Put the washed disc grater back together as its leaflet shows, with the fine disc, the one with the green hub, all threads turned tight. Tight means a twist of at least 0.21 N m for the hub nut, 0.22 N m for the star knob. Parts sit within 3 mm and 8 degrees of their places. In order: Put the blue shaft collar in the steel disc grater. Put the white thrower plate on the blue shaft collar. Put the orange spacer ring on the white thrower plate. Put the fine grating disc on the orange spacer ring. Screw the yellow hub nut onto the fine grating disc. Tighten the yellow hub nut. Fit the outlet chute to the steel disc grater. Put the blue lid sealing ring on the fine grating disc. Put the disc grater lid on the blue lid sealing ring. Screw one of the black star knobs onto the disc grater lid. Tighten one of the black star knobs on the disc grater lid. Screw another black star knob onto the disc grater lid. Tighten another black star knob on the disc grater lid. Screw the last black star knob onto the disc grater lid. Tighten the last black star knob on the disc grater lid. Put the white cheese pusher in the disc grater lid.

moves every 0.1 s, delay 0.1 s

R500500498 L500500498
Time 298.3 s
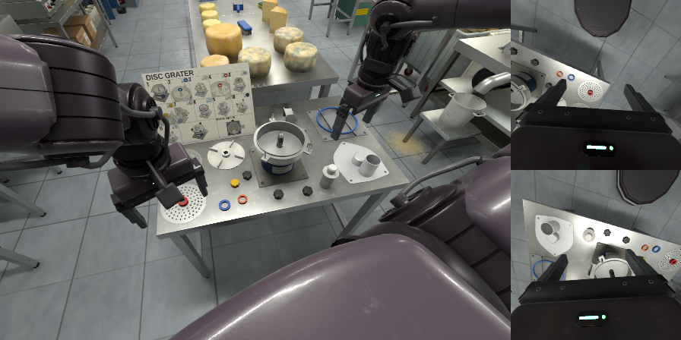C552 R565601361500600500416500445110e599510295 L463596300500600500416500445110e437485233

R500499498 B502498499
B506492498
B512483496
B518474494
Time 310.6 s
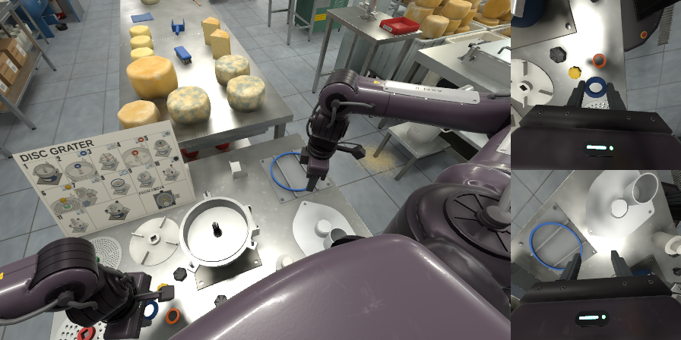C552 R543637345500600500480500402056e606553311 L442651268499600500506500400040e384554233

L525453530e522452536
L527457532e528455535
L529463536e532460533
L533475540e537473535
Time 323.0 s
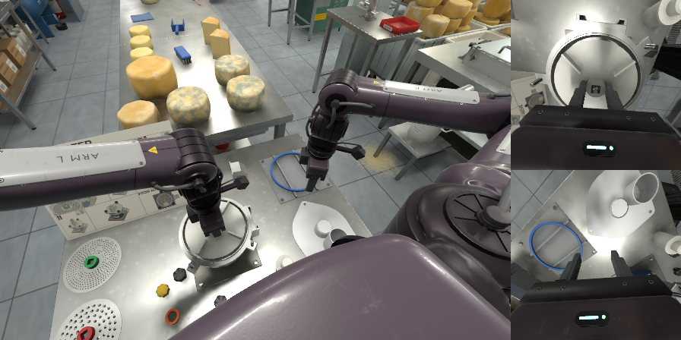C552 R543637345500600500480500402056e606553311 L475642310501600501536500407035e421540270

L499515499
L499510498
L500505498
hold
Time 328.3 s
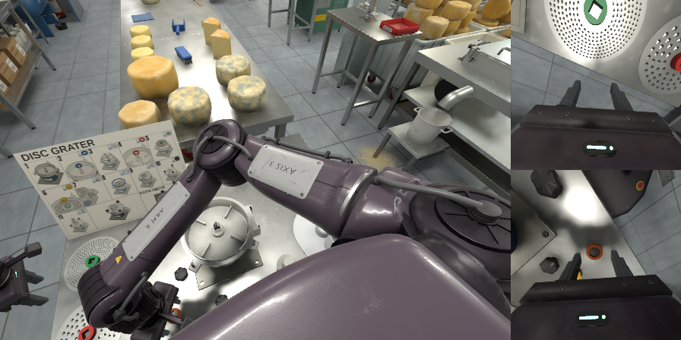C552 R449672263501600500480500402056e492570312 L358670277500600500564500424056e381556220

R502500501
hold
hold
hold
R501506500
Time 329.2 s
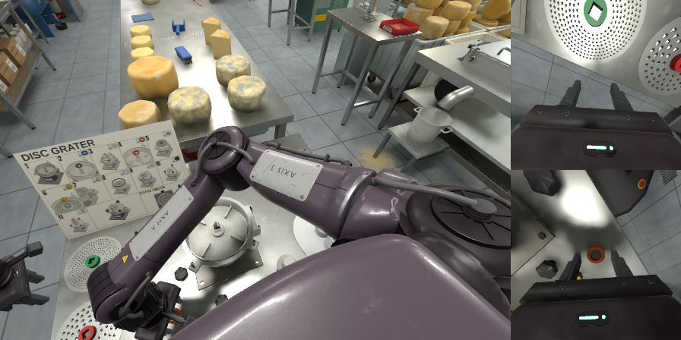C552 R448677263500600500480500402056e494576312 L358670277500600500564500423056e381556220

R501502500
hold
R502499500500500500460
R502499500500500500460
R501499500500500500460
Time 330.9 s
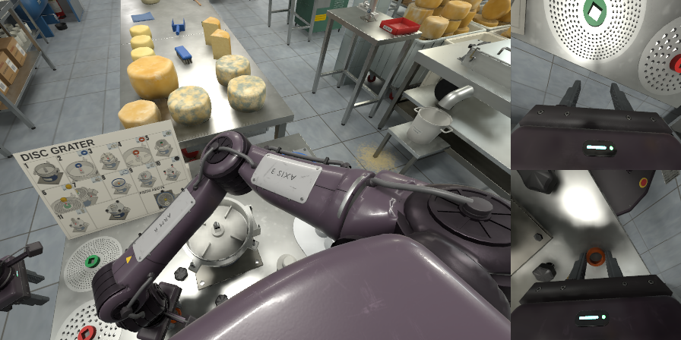C552 R449676263500600500480500402034e494575312 L359670277500600500564500424056e381556220

R504456505
R506448509e505469516
R509444514e504451516
R512444517e507442516
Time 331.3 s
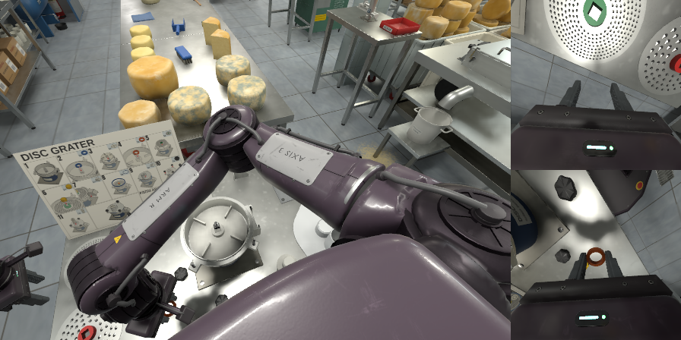C552 R451655267499600500480500402034e496561319 L358670277500600500564500424056e381556220

R513446518e513441513
R515448520e519439510
R519457527e528451513
R523470535e538471519
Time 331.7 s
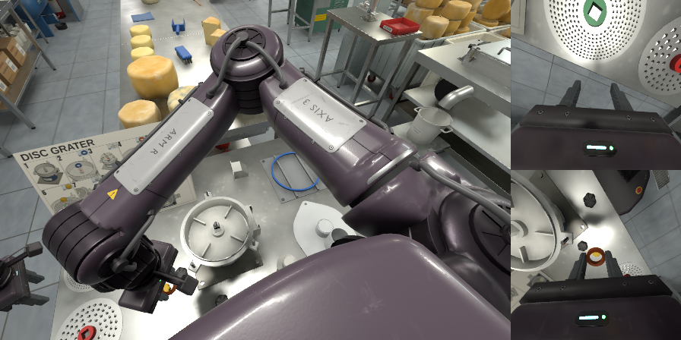C552 R457633277499600501480500402034e505536325 L358670277500600500564500424056e381556220

R528484543e544487522
R531494548e548494521
R531498549e549497518
R530499547500500499500e547498514
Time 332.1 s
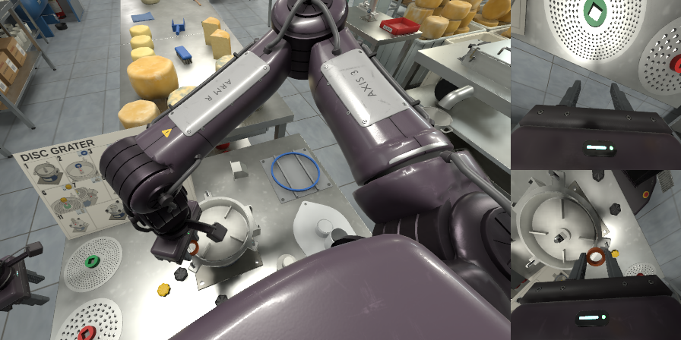C552 R469629297499600500480500402034e527531334 L358670277500600500564500423056e381556220

R525499538e538498509
R519500527
R511500515
R504499505
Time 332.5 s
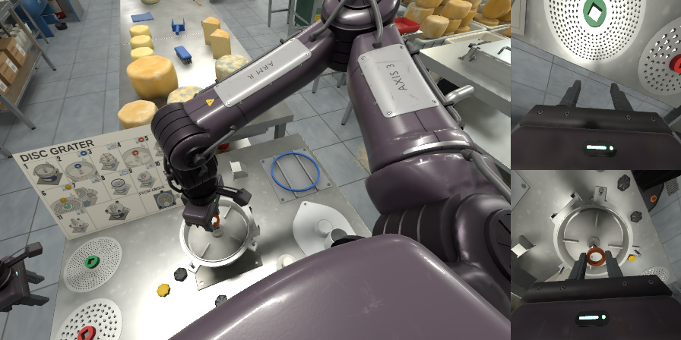C552 R477629310500600500480500402034e539531337 L358670276500600500564500424056e380556220

hold
hold
hold
hold
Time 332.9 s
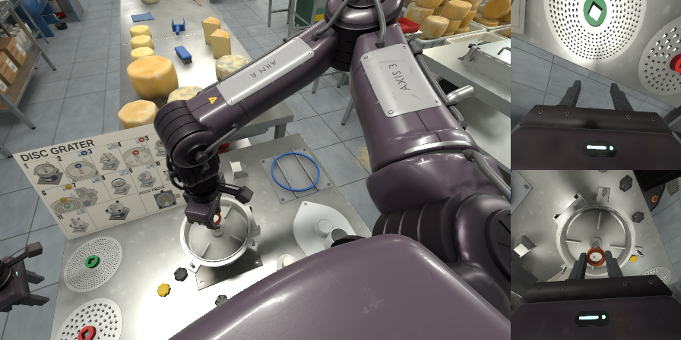C552 R477629310500600500480500402034e539531337 L358670276500600500564500424056e380556220

hold
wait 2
R501510500
R501520500500500501500
R501523500
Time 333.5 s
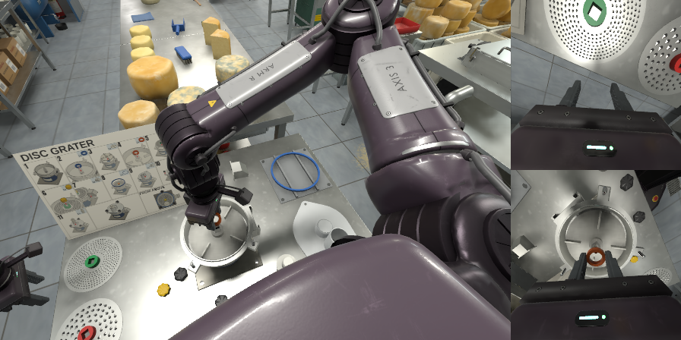C552 R477633310500600500480500402034e538534338 L358670277500600500564500424056e380556220

R501521500
R501519499
R502518499
R502515500e495505500
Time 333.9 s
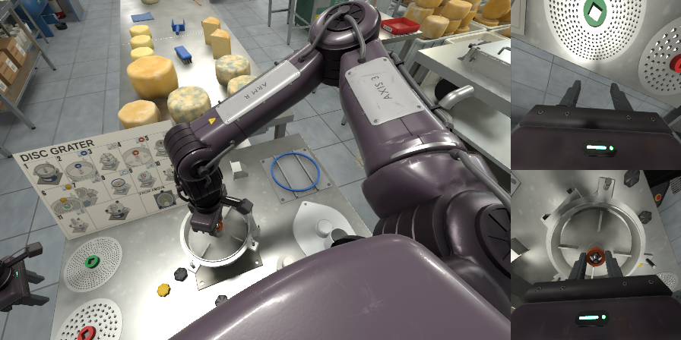C552 R477642310500600500480500402034e536539338 L358670276500600500564500423056e381556220

R502511500e496504500
R501505500
hold
hold
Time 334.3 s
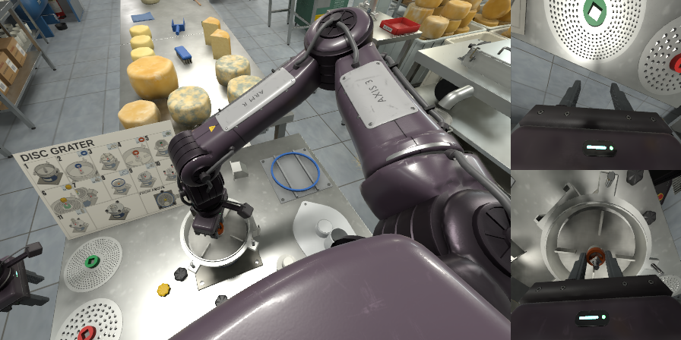C552 R476645310500600500480500402034e535540338 L358670277500600500564500424056e380556220

R501501499500500500516
hold
hold
hold
hold
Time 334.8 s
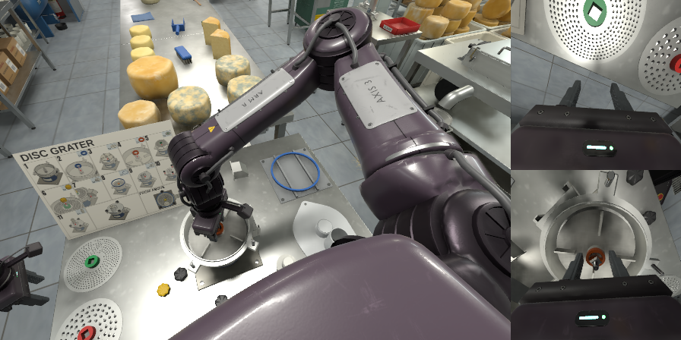C552 R476645310500600500480500402050e535540338 L358670276500600500564500423056e381556220

hold
R502484500 L513497511
R502469501500498500522 L526497525
R505463507500491500500 L537497535
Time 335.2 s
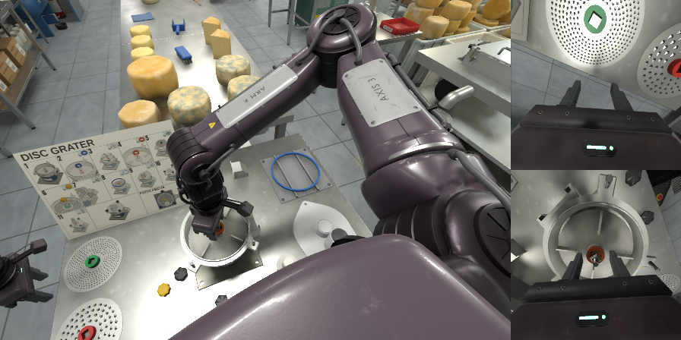C552 R477638310500600500481500402050e538537338 L363670282500600500564500423056e382556224

R509465515500482500500 L542497539500499500500
R513478525500469500500e523481497 L537499535
R516494533500458500500e521488497 L526502525
R517506537500453500500e520496499 L514502512
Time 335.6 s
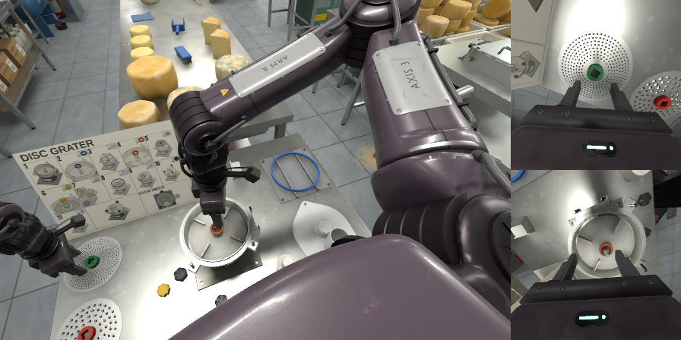C552 R481629321499600500525500403072e547529336 L378670296499600500565500424056e385558235

R517511537500452500500e516499499 L505501503
R517513536501453500500e512500499 L500499499501500499500
R518514536501453500500e509502500 L500499499
R518515536501452500500e509509502
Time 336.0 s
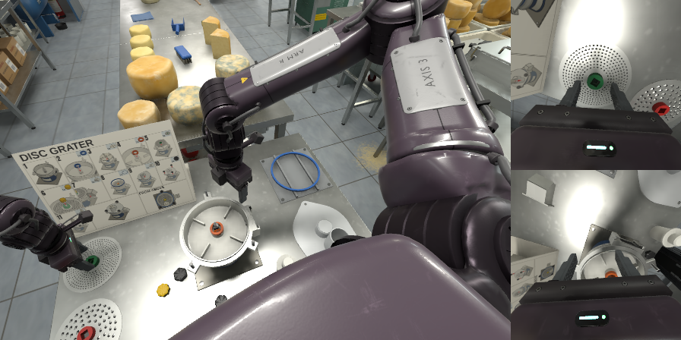C552 R489635337500600500582500443072e554529336 L379670297500600500565500424056e386558235

R518517537501452500500e511519504
R518519537500452500500e511525505
R518519536500452500500e508522504
R517518536501452500500e505520503
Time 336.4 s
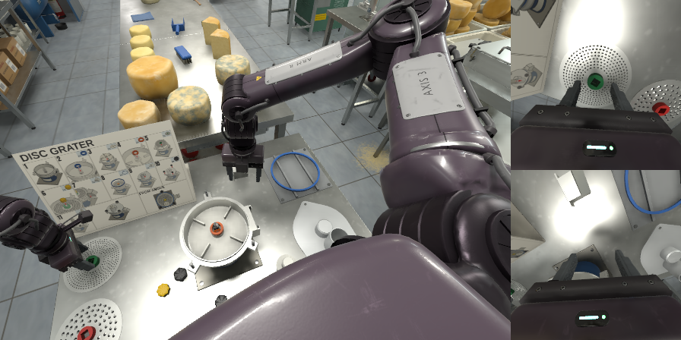C552 R496643353500600499599500512072e559538337 L379670297500600500565500424056e386558235

R517518536501452500500e501520503
R517518536500452500500e497517503 L500499498
R517518537500452501500e496514502
R516518537501452501500e493514502
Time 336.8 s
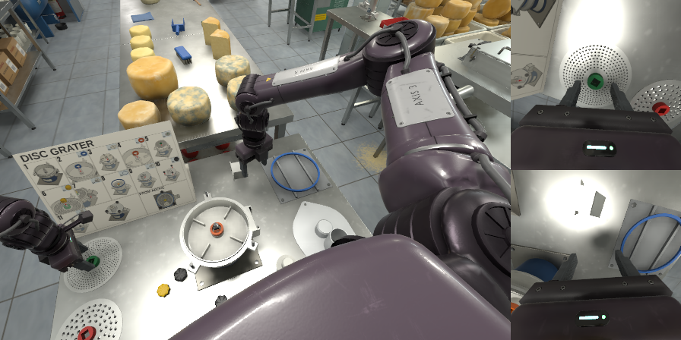C552 R503651370500600499567501574072e560544338 L379670297500600500565500424056e386558235

R517517536501453500500e490518503 Le502501505
R516516534501455500500e487517504
R515516530501459500500e485517503
R511512523500468500500e484516502
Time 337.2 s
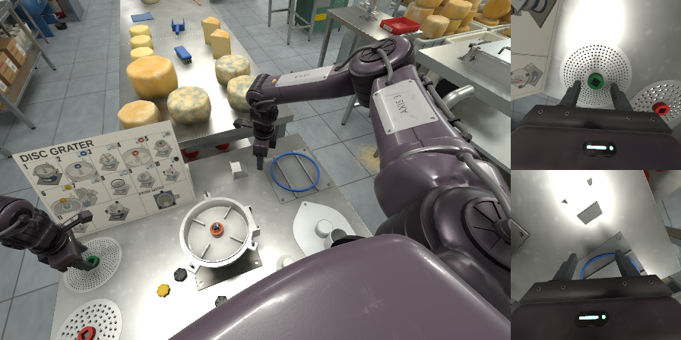C552 R510659385500600500507500600072e556551339 L379670297500600500565500424056e386558235

R507507516500477500500
R503502507501488500500
hold
R501499498
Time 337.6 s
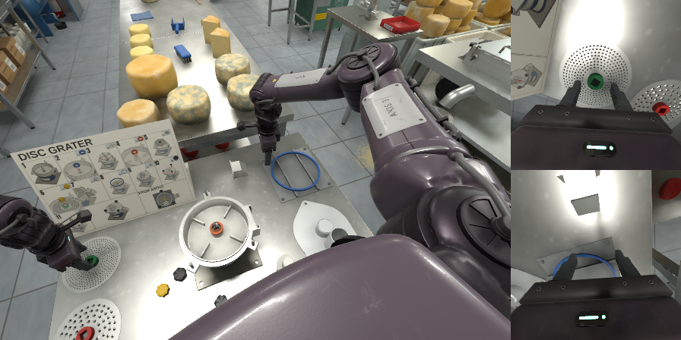C552 R512660390500600500485500599072e554552339 L379669297500600500565500424056e386557234

R501499499
R501499499500500500500
hold
hold
L500500498
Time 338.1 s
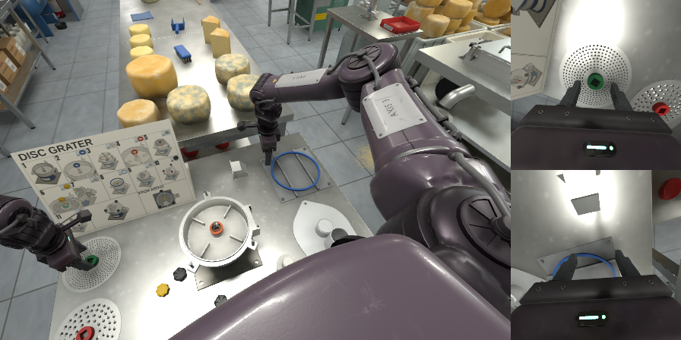C552 R512660390500600500485500599072e554552339 L379669297500600500565500424056e386558234

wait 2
L500499499
hold
L500499499500494500500
L500499499500483500500
L500499498500471500500
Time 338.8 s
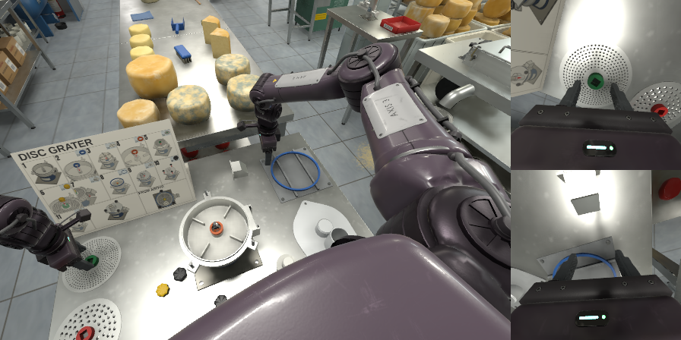C552 R512660390500600500485500599072e554552339 L378669297500600500574500432056e385558234

L500499498500462500500
L499499498500456501500
L499500498500454500500
L500503499500459500500
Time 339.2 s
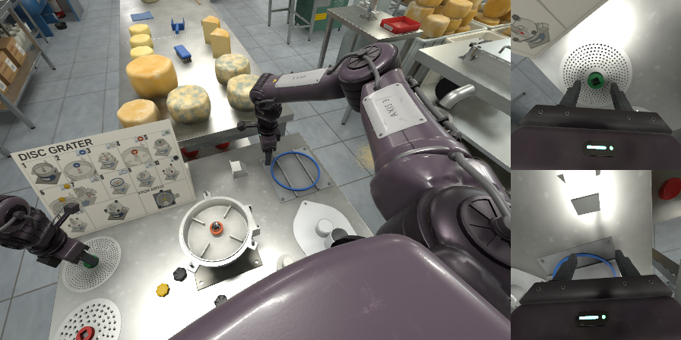C552 R512660390500600500485500599072e554552339 L378669297500600500599500489056e385563232

L500508499500468500500
L501513499500479500500
L500518499
L500515499500498500460
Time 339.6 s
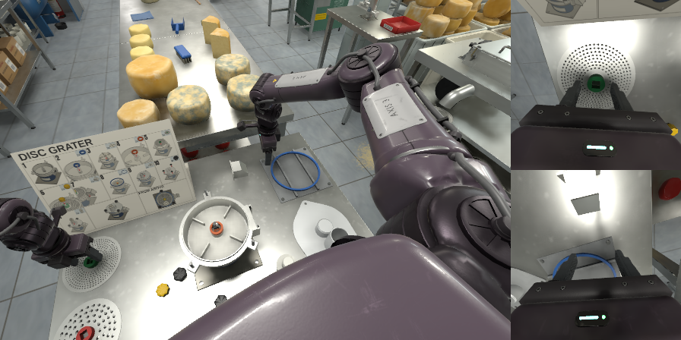C552 R512660390500600500485500599072e554552339 L378675297500600500597500522056e386568233

L500507499500500500460
L501500499500500500460
L501499498
L500499498500500501460
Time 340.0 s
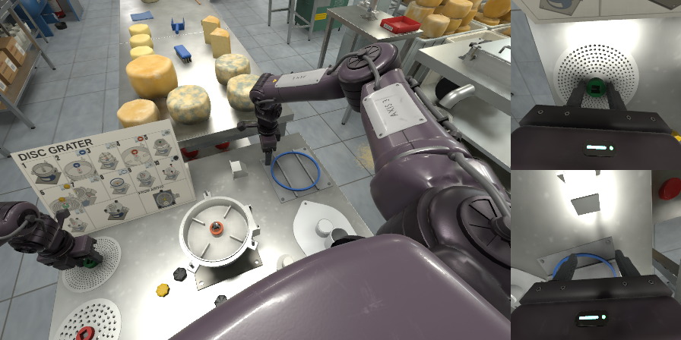C552 R512660390500600500485500599072e554552339 L378677297500600500597500523036e387569234

hold
hold
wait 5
L501485499500501500500
L501468499
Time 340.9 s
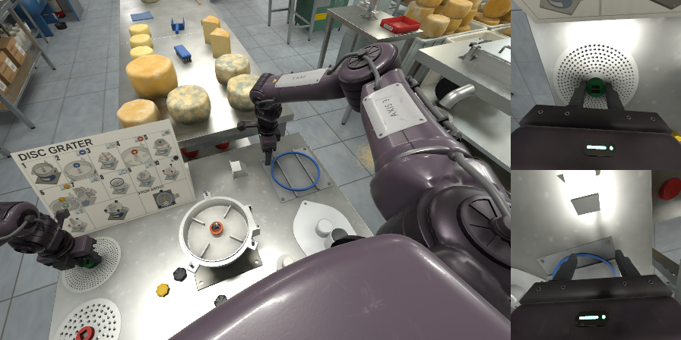C552 R512660390500600500485500599072e554552339 L378676297500600499597500523035e386568233

L500452500501500500500
L502444499
L511442500e495471494
L523446502500499500500e498466501
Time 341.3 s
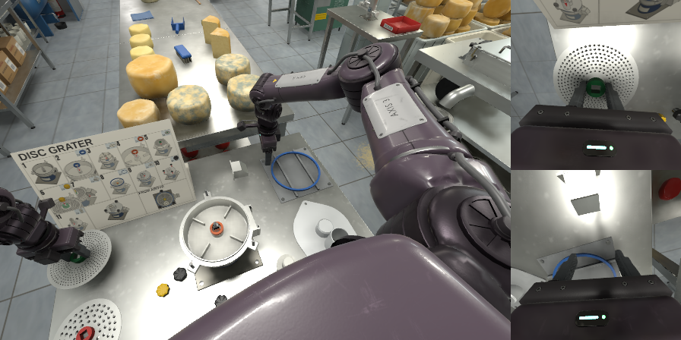C552 R512660390500600500485500599072e554552339 L379656297500600500597500522035e383557227

Re494502501 L537459504500498500500e503466509
L549472505e507471515
L556480506500498500500e510477520
L557483506500498500500e512483523
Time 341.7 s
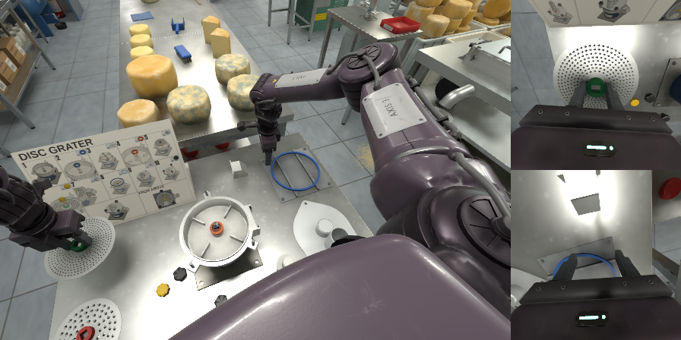C552 R512660390500600500485500599072e554552339 L396640299499600500597501524035e385543231

L557484506500498499500e514486525
L557484505500498499500e517486527
L557483505500498500500e519488528
L556483506500498500500e523483529
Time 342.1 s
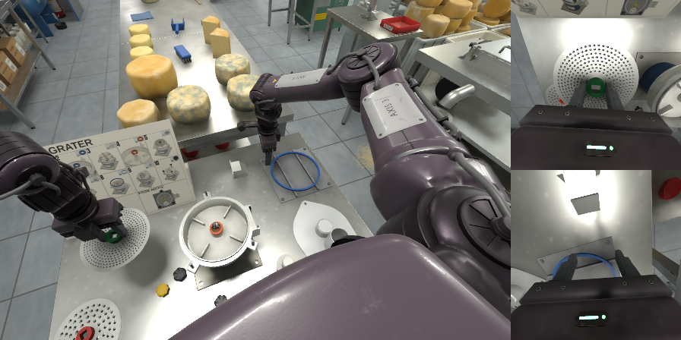C552 R512661390500600500485500599072e554552339 L421634302500600500596500528035e391537242

L556484506500498499500e526484529
L556485505500498500500e526490528
L557489505501498500500e531490529
L557494506501498500500e535491530
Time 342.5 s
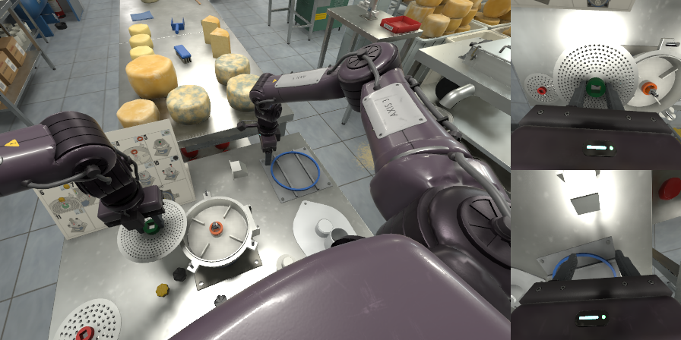C552 R512660390500600500485500599072e553552339 L446627305499600500595501531035e403531254

L557497505500498499500e538498530
L555499505500498499500
L544500504501498500500
L531499502
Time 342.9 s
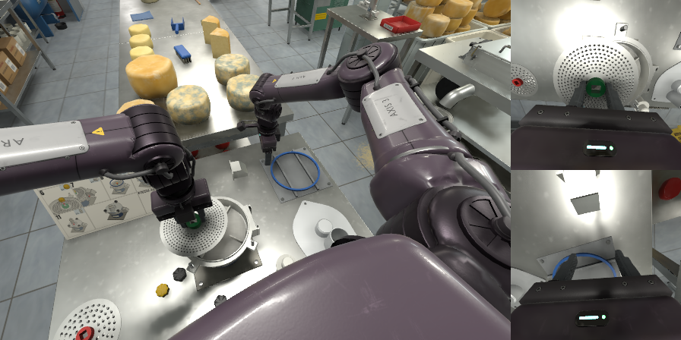C552 R512661390500600500485500599072e553552339 L470627308500600500594500534035e417531265

L516499500500499499500
hold
hold
hold
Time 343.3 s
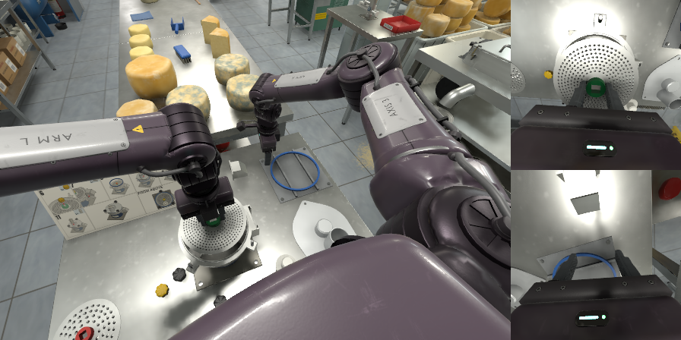C552 R512660390500600500485500599072e553552339 L476627309500600500594500535035e420532267

hold
hold
hold
hold
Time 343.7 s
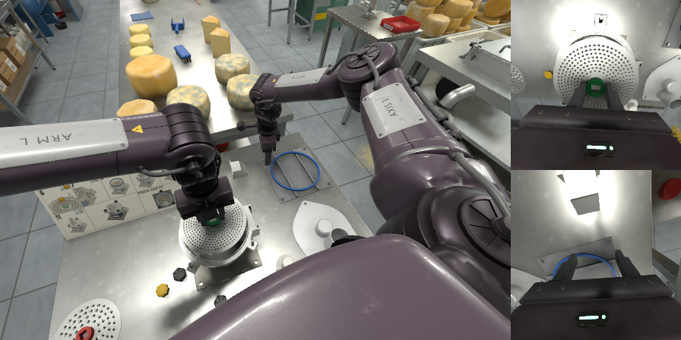C552 R512660390500600500485500599072e553552339 L476627309500600500594500535035e420532267

hold
hold
hold
L499498498
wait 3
L499506499
L499515501
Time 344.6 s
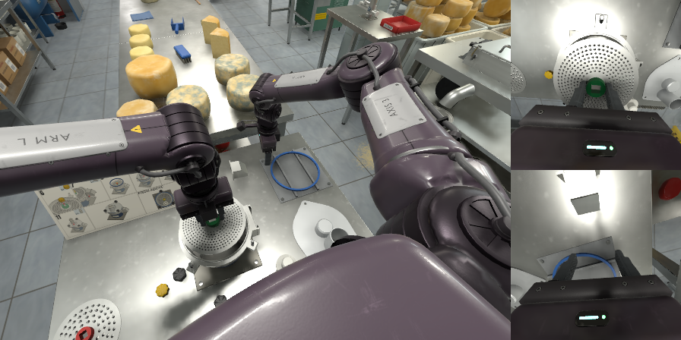C552 R512660390500600500485500599072e553552339 L476628309500600500594500535035e420533267

L499517500
L500516499
L500514498
L500513498
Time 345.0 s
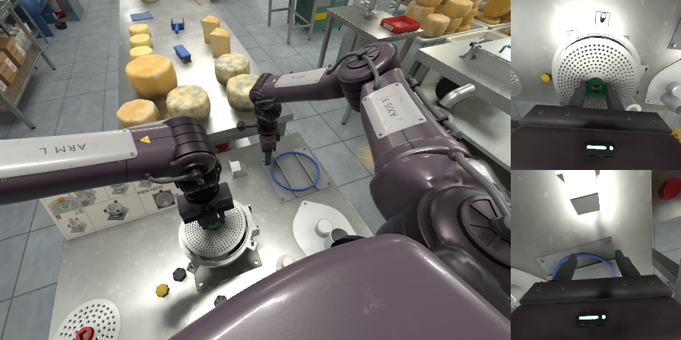C552 R512661390500600500485500599072e553552339 L475636309500600500594500535035e421537269

L500510498
L499508498
hold
hold
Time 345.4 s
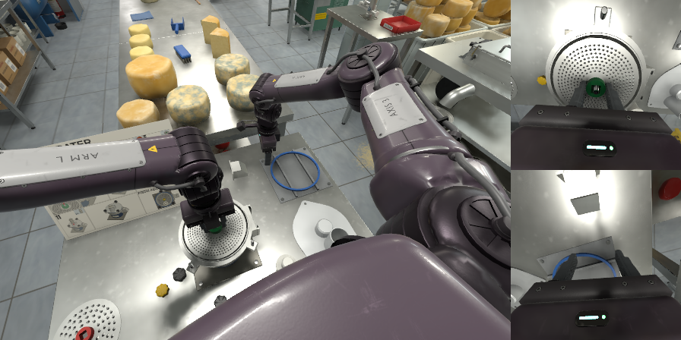C552 R512660390500600500485500599072e553552339 L475640309500600500594500535036e421539269

hold
L500500498500500500515
hold
hold
hold
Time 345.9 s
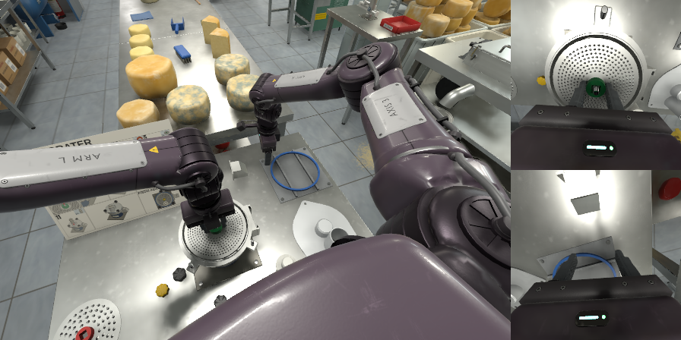C552 R512660390500600500485500599072e553552339 L475640309500600500594500535044e421539270

hold
hold
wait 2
L498485497500498500500
L495471495500494500500
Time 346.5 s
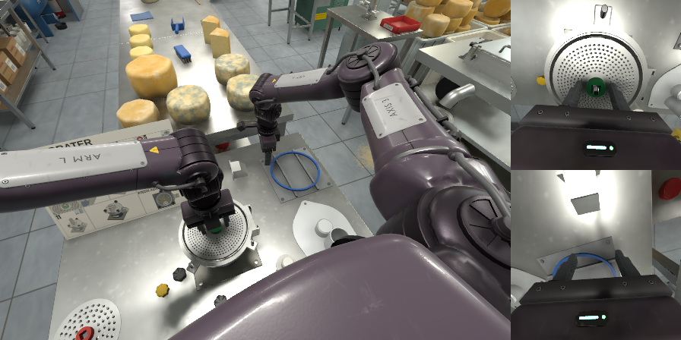C552 R512661390500600500485500599072e553552339 L475638309500600500593500536050e421538269

L486469487501481500500e485480487
L476476479500467500500e477480481
L469487473500458500500e470491478
L466497471500454500500e471494477
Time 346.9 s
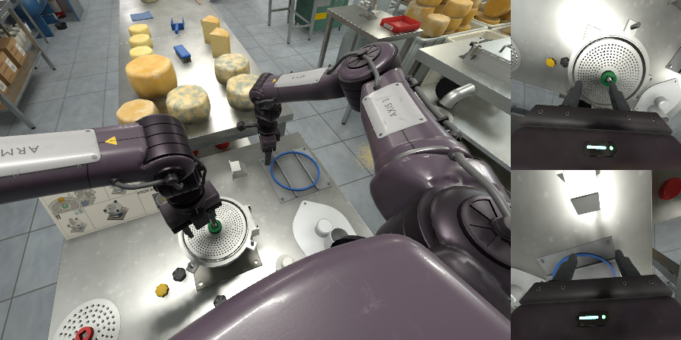C552 R512660390500600500485500599072e553552339 L466628302500600501569500572050e410531261

L466506471500453500500e471500476
L467512471500453500500e469510475
L468520471500454500500e469519475
L469527474500456500500e475523478
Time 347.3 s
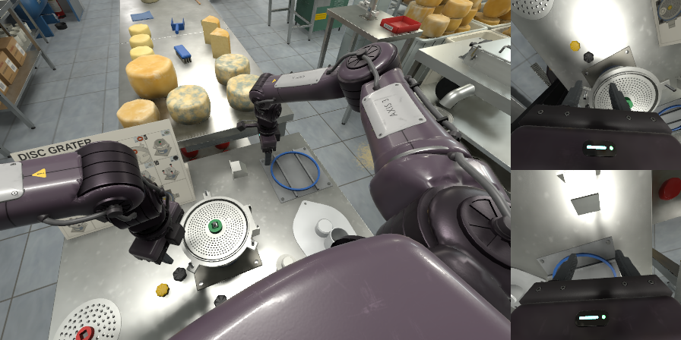C552 R512660390500600500485500599072e553552339 L452633290500600501505499600050e397534250

L474539478500464500500
L479549482500471500500
L482554483500474500500
L483551485500476500500
